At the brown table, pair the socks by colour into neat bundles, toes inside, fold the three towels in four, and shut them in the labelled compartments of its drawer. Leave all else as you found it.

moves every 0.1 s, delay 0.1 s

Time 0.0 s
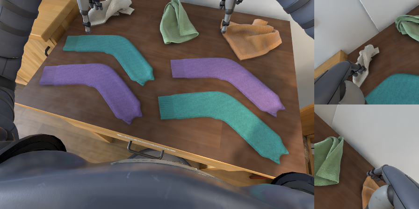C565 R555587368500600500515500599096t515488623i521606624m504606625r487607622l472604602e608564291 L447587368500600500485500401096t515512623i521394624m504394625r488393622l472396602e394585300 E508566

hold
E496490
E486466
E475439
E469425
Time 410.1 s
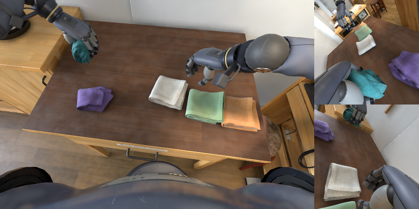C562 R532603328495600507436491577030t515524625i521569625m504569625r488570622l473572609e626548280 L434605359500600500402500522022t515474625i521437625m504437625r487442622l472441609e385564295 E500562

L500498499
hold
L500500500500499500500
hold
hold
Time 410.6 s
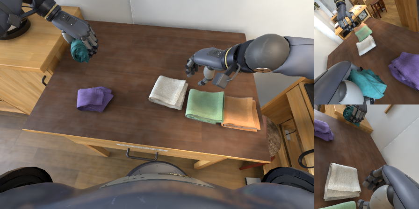C562 R532603328495600507436491577030t515524625i521569625m504569625r488570622l473572609e626548280 L434604358500600500402500521022t515474625i521437625m504437625r487442622l472441609e385563294 E500562

hold
B499500500
B497500500
R500499499 B496500500
B494500500
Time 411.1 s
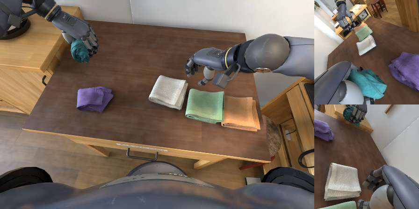C562 R532603328495600507436491577030t515524625i521569625m504569625r488570622l473572609e626548279 L434604358500600500402500521022t515474625i521437625m504437625r487442622l472441609e384563294 E500562

B493500500
B492500500
B492500500
B491500500
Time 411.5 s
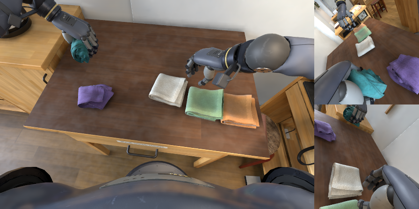C562 R532603328495600507436491577030t515524625i521569625m504569625r488570622l473572609e626548280 L434604358500600500402500521022t515474625i521437625m504437625r487442622l472441609e384563294 E500562

B490500500
B490500500
B490500500
B490500499
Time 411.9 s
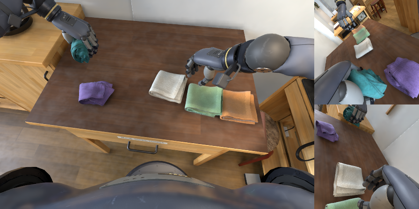C562 R532603328495600507436491577030t515524625i521569625m504569625r488570622l473572609e626548280 L434604358500600500402500521022t515474625i521437625m504437625r487442622l472441609e384563294 E500562

B490500499
B491500500
B492500500
B493500500
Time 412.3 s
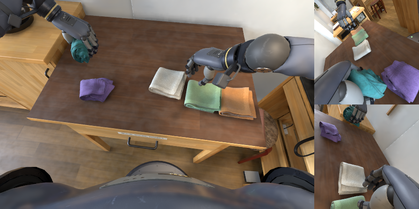C562 R532603328495600507436491577030t515524625i521569625m504569625r488570622l473572609e626548280 L434604358500600500402500521022t515474625i521437625m504437625r487442622l472441609e384563294 E500562

L500500500 B494500500
B496500500
B497500500
hold
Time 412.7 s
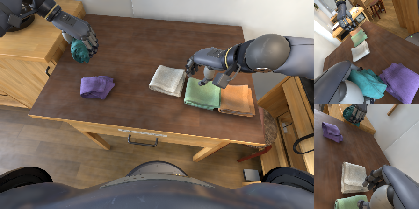C562 R532603328495600507436491577030t515524625i521569625m504569625r488570622l473572609e626548280 L434604358500600500402500521022t515474625i521437625m504437625r487442622l472441609e384563294 E500562

hold
B499500500
B497500500
B495500500
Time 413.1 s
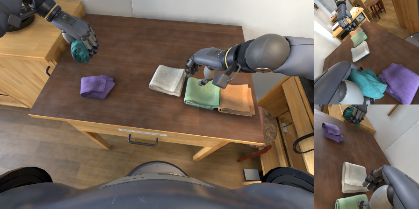C562 R532603328495600507436491577030t515524625i521569625m504569625r488570622l473572609e626548279 L434604358500600500402500521022t515474625i521437625m504437625r487442622l472441609e384563294 E500562

B494500500
B494500500
B493500500
B491500500
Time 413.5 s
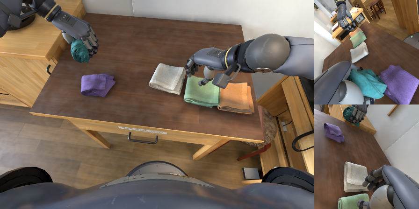C562 R532603328495600507436491577030t515524625i521569625m504569625r488570622l473572609e626548280 L434604358500600500402500521022t515474625i521437625m504437625r487442622l472441609e384563294 E500562

B490500500
B490500500
B490500500
B490500500
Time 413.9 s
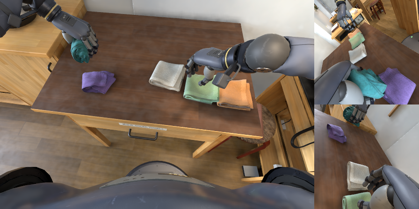C562 R532603328495600507436491577030t515524625i521569625m504569625r488570622l473572609e626548280 L434604358500600500402500521022t515474625i521437625m504437625r487442622l472441609e384563294 E500562

B491500500
R500500500 B491500500
B491500500
B492500500
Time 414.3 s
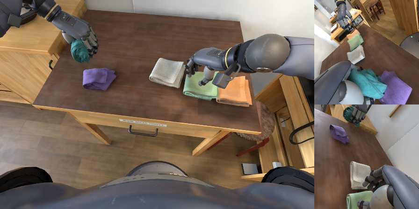C562 R532603328495600507436491577030t515524625i521569625m504569625r488570622l473572609e626548280 L434604358500600500402500521022t515474625i521437625m504437625r487442622l472441609e384563294 E500562

B493500500
B494500500
B495500500
B497500500
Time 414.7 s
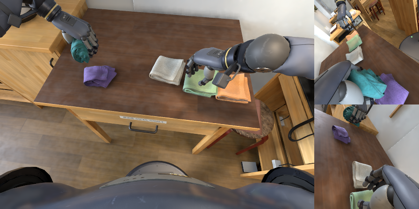C562 R532603328495600507436491577030t515524625i521569625m504569625r488570622l473572609e626548280 L434604358500600500402500521022t515474625i521437625m504437625r487442622l472441609e384563294 E500562

hold
B499500500
B497500500
B494500499
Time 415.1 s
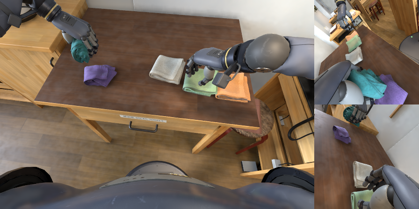C562 R532603328495600507436491577030t515524625i521569625m504569625r488570622l473572609e626548279 L434604358500600500402500521022t515474625i521437625m504437625r487442622l472441609e384563294 E500562

B492500499
B492500500
B493500500
B495500500
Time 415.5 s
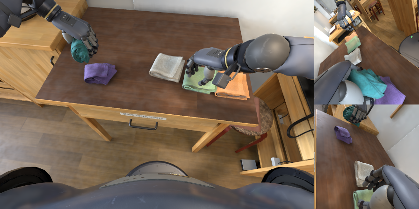C562 R532603328495600507436491577030t515524625i521569625m504569625r488570622l473572609e626548280 L434604358500600500402500521022t515474625i521437625m504437625r487442622l472441609e384563295 E500562

hold
hold
hold
hold
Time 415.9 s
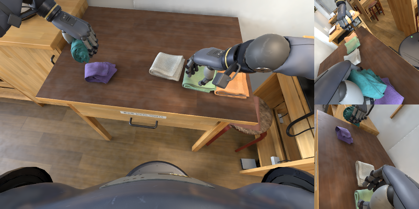C562 R532603328495600507436491577030t515524625i521569625m504569625r488570622l473572609e626548280 L434604358500600500402500521022t515474625i521437625m504437625r487442622l472441609e384563294 E500562

hold
hold
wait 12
R500498500 L500498500
R500493500e500493500 L500492500e500493500
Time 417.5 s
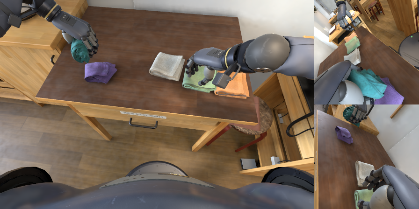C562 R532603328495600507436491577030t515524625i521569625m504569625r488570622l473572609e626548280 L434604358500600500402500521022t515474625i521437625m504437625r487442622l472441609e384563294 E500562

R500485500e500485500 L500484500e500484500
R500478499e500479500 L500479499e500479500
R500477499e500478500 L500478499e500478500
R500480500e500479500 L500480500e500479500
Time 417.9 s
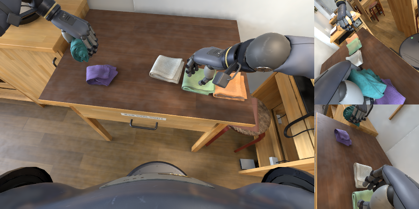C562 R532602328495600507436491577030t515524625i521569625m504569625r488570622l473572609e626548280 L434604358500600500402500521022t515474625i521437625m504437625r487442622l472441609e384563294 E500562

R500486500e500484500 L500486500e500484500
L500494500
hold
hold
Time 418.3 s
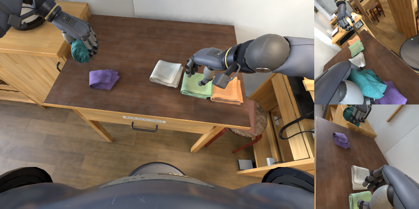C562 R532603328495600507436491577030t515524625i521569625m504569625r488570622l473572609e626548280 L434605358500600500402500521022t515474625i521437625m504437625r487442622l472441609e384563294 E500562

hold
hold
hold
R494503500500503500500t500493500i500507500m500507500r500507500l500507500
R487507499500506500500t500485500i500516500m500516500r500512500l500515500
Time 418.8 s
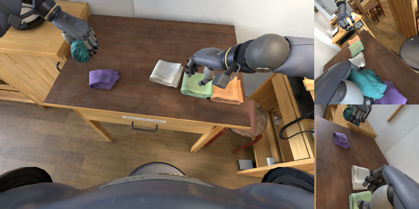C562 R532603328495600507436491577030t515524625i521569625m504569625r488570622l473572609e626548280 L434604358500600500402500521022t515474625i521437625m504437625r487442622l472441609e384563294 E500562

R479511498499509499500t500478500i500522500m500521501r500518500l500521498
R473513497499512499500t500475500i500525500m500521501r500525500l500521495
R471514495499513500500t500478498i500521498m500521499r500522500l500517493
R471515493499512500500m500515499
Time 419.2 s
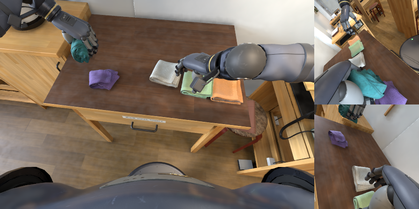C562 R523608327496600507447493585077t515501625i521594626m504592626r488591622l472595607e618552291 L434604358499600500402499521022t515474625i521437625m504437625r487442622l472441609e384563294 E500562

R473515492499512500500r500507499e462513531
R474516491499512499500
R474516488498510499500
R475516485498509499500r500501500
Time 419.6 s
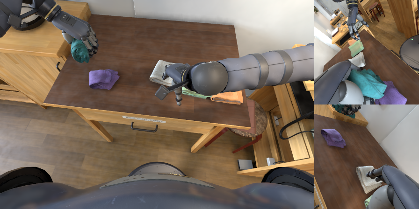C562 R511615324498600506464494593096t515488623i521602625m504606625r487606622l473604603e602559305 L434604358499600500402499521022t515474625i521437625m504437625r487442622l472441609e384563294 E500562

R477515483498509499500
R478514481498508500500
R480513479498507500500
R481513477497507499500e465515508
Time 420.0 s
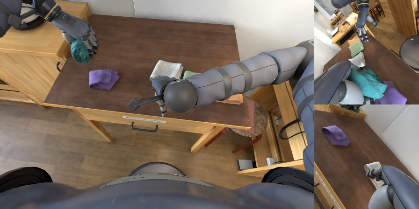C562 R500621316499600502477498597096t515488623i521602625m504606625r487607622l473604603e585568312 L434604358499600500402499521022t515474625i521437625m504437625r487442622l472441609e385563294 E500562

R482513477497506499500
R482514477498506499500
R483516477498507500500
R484517479498507500500
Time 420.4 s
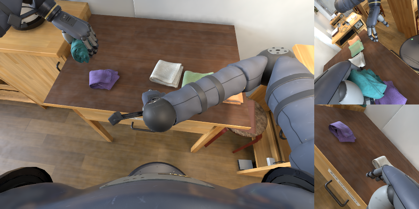C562 R492627306500600499487502599096t515488623i521602625m504606625r487607622l473604603e570576314 L434604358500600500402500521022t515474625i521437625m504437625r487442622l472441609e385563294 E500562

R485521482499507500500
R486524484501507500500
R488527487502506500500e477519491
R490529489504505500500e480517490
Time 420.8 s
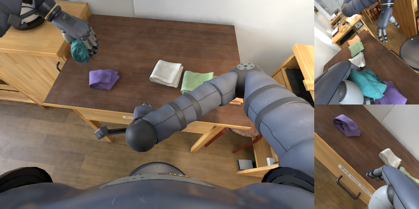C562 R485637298500600497498503600096t515488623i521602625m504606625r487607622l473604603e557587310 L434604358500600500402499521022t515474625i521437625m504437625r487442622l472441609e384563294 E500562

R492530492506505500500e482517489
R494531494507505500500e485519487
R496531498508506500500e490526481
R497532500509506499500e495532475
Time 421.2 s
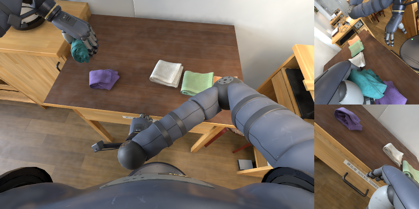C562 R481652294500600507508493599096t515488623i521602625m504606625r487607622l473604603e548598303 L434604358500600500402500521022t515474625i521437625m504437625r487442622l472441609e385563294 E500562

R498532501511504499500e498533472
R499531502512502499500e499529472
R500528502512501499500e500523475
R501523503510500499500e500518479
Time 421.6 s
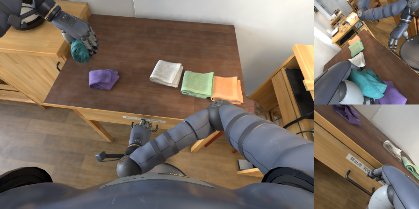C562 R480664296503598521513478597096t515488623i521602625m504606625r487607622l473604603e547608294 L434604358500600500402500521022t515474625i521437625m504437625r487442622l472441609e384563294 E500562

R501516502508500499500e501513485
R501510501505500500500e501508490
R500505501503500500500e501504495
hold
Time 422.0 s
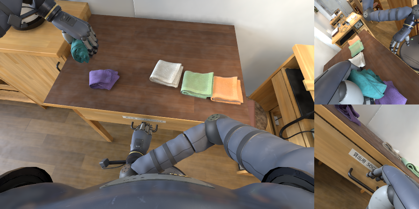C562 R481672297504594533513467593096t515488623i521602625m504606625r487607622l473604603e547615287 L434604358500600500402500521022t515474625i521437625m504437625r487442622l472441609e384563294 E500562

hold
hold
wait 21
Ri500507498l498503498
Ri500507497l497504498
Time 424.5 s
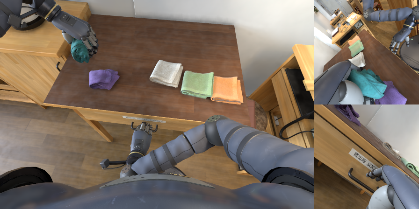C562 R481672297504594534513465593096t515488623i521602625m504606625r487607622l473604603e547615286 L434604358500600500402500521022t515474625i521437625m504437625r487442622l472441609e384563294 E500562

Ri500507497l496504498
Rl497504497
Rl498504497
Rl498506495
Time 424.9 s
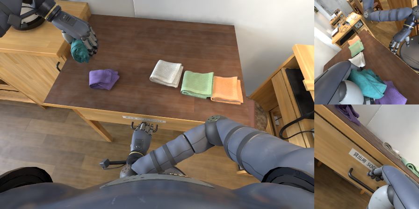C562 R481672297504594534513465593096t515488623i521605624m504606625r487607622l469608600e547615286 L434604358500600500402500521022t515474625i521437625m504437625r487442622l472441609e384563294 E500562

Rl498508494
Rl498506495
hold
Rl500501499
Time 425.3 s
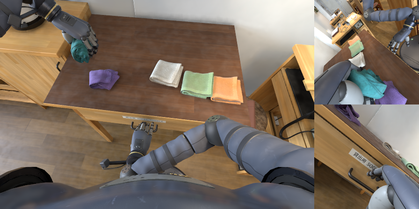C562 R481672297504594534513465593096t515488623i521605624m504606625r487607622l466616594e547615286 L434604358500600500402500521022t515474625i521437625m504437625r487442622l472441609e384563294 E500562

Rl499503497
Rl499503497
hold
R500502500
R499505501499500500500e502504495
R499506501e503505493
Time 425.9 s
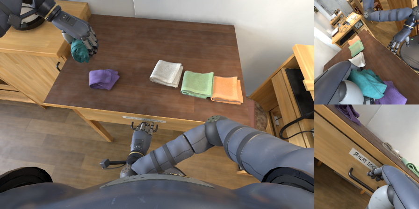C562 R480673297504594534512466593096t515488623i521605624m504606625r487607622l466616594e547615286 L434604358500600500402500521022t515474625i521437625m504437625r487442622l472441609e384563294 E500562

R499505501e502504495
R499505500e501503496
R499505500e501503496
R500505501e501503496
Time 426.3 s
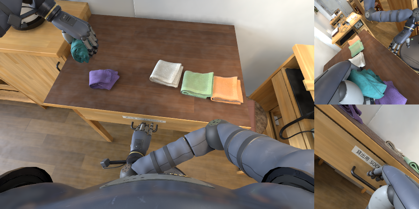C562 R480676298505594533512466593096t515488623i521605624m504606625r487607622l466616594e548617283 L434604358500600500402500521022t515474625i521437625m504437625r487442622l472441609e384563294 E500562

R500505501e501503496
R500506500e501503496
R500506499e501503495
R500505499e501503495
